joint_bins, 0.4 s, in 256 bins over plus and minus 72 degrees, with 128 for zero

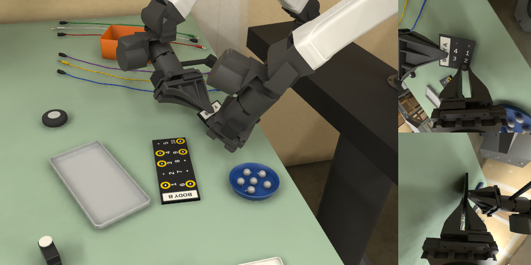R joints 12 53 74 50 30 -6, 448 -67 34, -16 85 -50, -25 45 86, 5. L joints 29 34 100 19 75 79, 440 -9 26, 26 -44 -86, -65 58 -49, 14. Camera 776 644 563, -32 -73 -60, -93 38 3

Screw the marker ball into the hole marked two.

128 128 128 128 128 128 0 131 133 114 137 129 62 42
